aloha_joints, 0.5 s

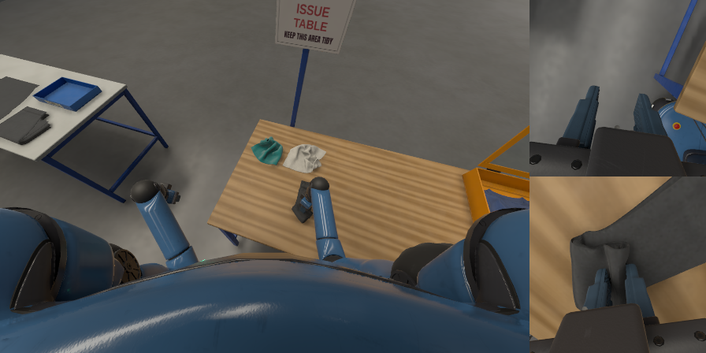R joints 1 -1 90 5 -94 -46, 408 -205 26, -8 9 -99, 70 -70 -12, 20. L joints 32 -7 124 2 -96 -42, 400 403 192, 32 15 -93, -15 -97 -21, 42. Torso joints 789. Base. Head 0 60. Camera 96 0 898, 50 0 -87, 0 -100 0
[0.554, -0.124, 2.170, 0.039, -1.680, -0.729, 0.45, 0.024, -0.018, 1.575, 0.084, -1.644, -0.805, 0.22, 0.789, 0.000, 0.000, 0.000, 0.001, 1.048]

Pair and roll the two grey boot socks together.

[0.553, -0.124, 2.170, 0.039, -1.680, -0.728, 0.45, 0.000, -0.045, 1.606, 0.063, -1.620, -0.783, 0.06, 0.789, 0.000, 0.000, 0.000, 0.003, 1.046]
